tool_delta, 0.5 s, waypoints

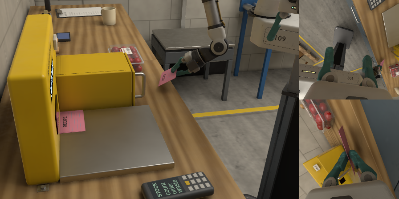R 113 540 1214, -80 59 10, 59 81 -8, 1. L 332 249 759, 0 100 0, -85 0 53, 72. Camera 1486, 1 48 88, 100 -3 0

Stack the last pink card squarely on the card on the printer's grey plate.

R313499468506487490499 L501500500500500500500
